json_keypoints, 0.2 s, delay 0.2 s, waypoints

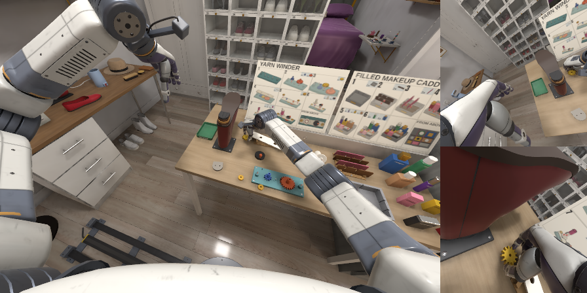R 733 -102 36, 0 0 -100, 94 33 0, 22, tips 15 21 124, 15 71 125, 7 44 64, -10 41 57, -21 40 52. L 565 192 385, 0 0 -100, -100 0 0, 96, tips 15 12 123, 21 -106 124, 4 -106 125, -13 -107 122, -28 -104 102. Base. Camera 129 6 611, 67 5 -74, 7 -100 0
{"right": {"points": [732.8, -101.5, 155.7, 713.7, -108.5, 35.6, 753.0, -94.8, 35.8], "thumb": [15.0, 21.1, 124.3], "index": [15.4, 71.1, 125.5], "middle": [6.6, 44.4, 64.0], "ring": [-9.6, 41.3, 57.3], "little": [-21.2, 40.3, 52.1]}, "left": {"points": [565.5, 192.1, 505.1, 507.4, 191.9, 385.1, 623.4, 192.0, 385.0], "thumb": [15.1, 12.0, 123.1], "index": [21.1, -105.7, 124.2], "middle": [4.0, -106.2, 125.3], "ring": [-12.5, -106.9, 121.5], "little": [-28.1, -104.4, 102.2]}, "base": [0.0, 0.0, 0.000]}

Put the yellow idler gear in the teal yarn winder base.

{"right": {"points": [697.6, -192.1, 188.4, 685.2, -195.9, 68.3, 711.0, -188.8, 68.4], "thumb": [15.6, 28.4, 123.1], "index": [16.1, 63.7, 124.1], "middle": [6.6, 44.7, 62.9], "ring": [-9.7, 41.6, 56.6], "little": [-21.2, 41.3, 51.4]}, "left": {"points": [565.5, 191.4, 505.4, 507.4, 191.3, 385.4, 623.4, 191.3, 385.3]}, "base": [-0.2, -0.7, -0.001]}
